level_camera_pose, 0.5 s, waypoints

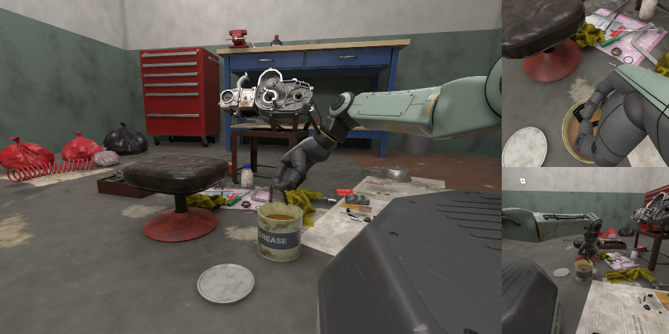R 77 206 608, -44 77 -46, -33 33 88, 0, tips 22 45 128, 26 65 130, 8 54 75, -13 52 68. Camera 380, 0 22 97, 100 0 0
R519551402456577454467533588000t500500500i500500500m500500500r500500500

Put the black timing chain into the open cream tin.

R519539397441553439458545579000t501506497i501494496
